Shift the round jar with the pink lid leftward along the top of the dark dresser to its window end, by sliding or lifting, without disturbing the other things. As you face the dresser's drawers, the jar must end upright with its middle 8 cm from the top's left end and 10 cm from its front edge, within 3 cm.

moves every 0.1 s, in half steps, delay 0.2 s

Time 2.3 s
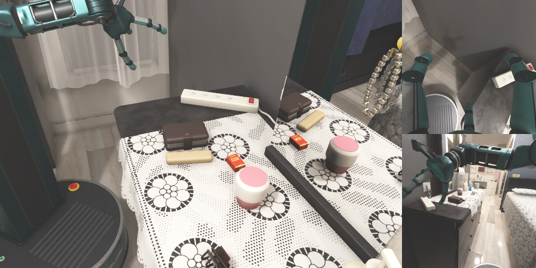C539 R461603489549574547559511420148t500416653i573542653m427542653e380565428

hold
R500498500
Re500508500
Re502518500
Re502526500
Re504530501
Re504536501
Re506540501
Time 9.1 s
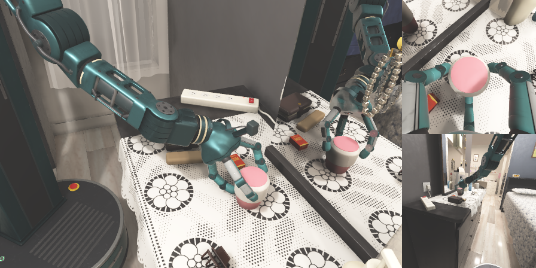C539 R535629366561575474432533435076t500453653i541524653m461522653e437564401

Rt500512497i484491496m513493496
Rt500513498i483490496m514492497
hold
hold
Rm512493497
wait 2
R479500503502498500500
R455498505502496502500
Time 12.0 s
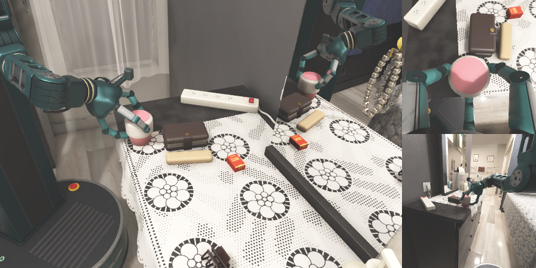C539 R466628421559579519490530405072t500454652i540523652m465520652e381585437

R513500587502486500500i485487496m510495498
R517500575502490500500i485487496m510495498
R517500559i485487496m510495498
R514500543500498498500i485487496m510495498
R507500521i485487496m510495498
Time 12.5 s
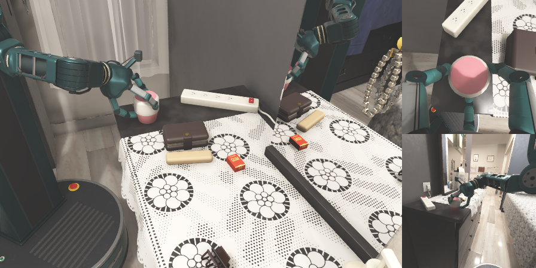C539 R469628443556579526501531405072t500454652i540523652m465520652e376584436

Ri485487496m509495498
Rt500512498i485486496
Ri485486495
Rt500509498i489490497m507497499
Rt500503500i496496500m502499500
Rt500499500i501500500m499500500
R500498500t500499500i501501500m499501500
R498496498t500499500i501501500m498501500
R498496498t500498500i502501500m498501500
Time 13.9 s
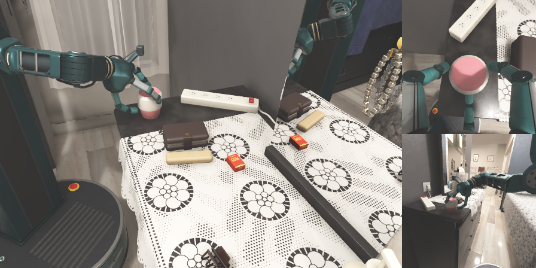C539 R468625445556578526502531405094t500443653i548528653m454526653e374584436

R485424494499500504500m497502499
R489432494499498504500
R494460497
R500486498500500502500
hold
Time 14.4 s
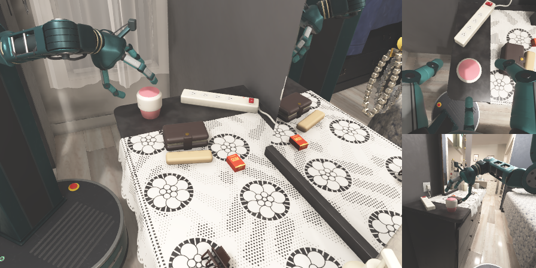C539 R464607443554580526501530405111t500436653i555532653m445532652e375584436

hold
hold
hold
hold
hold
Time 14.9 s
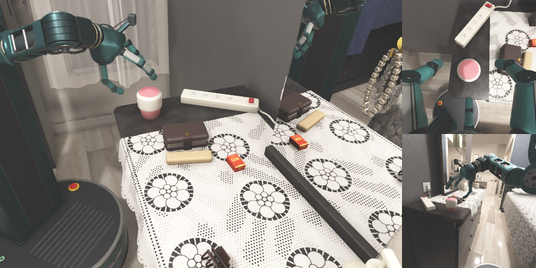C539 R465606443554580526501530405111t500436653i555532653m444532652e376584436

hold
hold
hold
hold
hold
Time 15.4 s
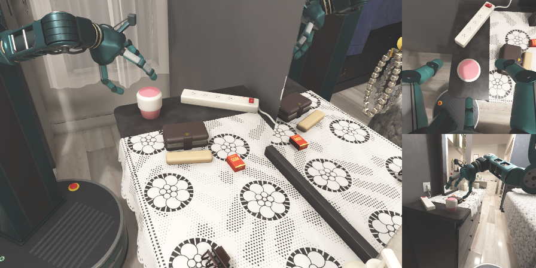C539 R465606443554580526501530405111t500436653i555532653m444532652e376584436

done
